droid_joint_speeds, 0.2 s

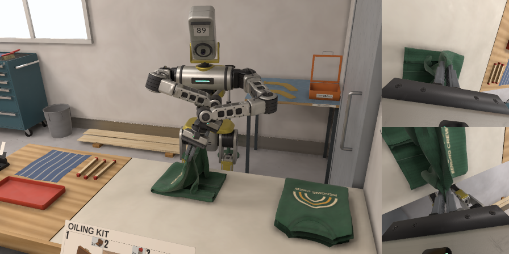R joints 101 -6 -108 96 -75 88 -73, 310 38 1004, -3 -31 -95, -15 -94 31, 6. L joints 84 26 -91 93 -101 63 62, 503 11 1004, 23 -33 -92, -15 -94 30, 6. Torso joints 490. Base. Camera 1761 365 1729, -88 -23 -40, -24 97 -4

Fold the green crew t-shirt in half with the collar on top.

[-0.13, -0.31, -0.22, -0.37, -0.03, -0.14, -0.08, 0.96, -0.20, 0.19, -0.04, -0.04, -0.01, -0.22, -0.22, 0.95, 0.001, 0.000, 0.000, 0.00]
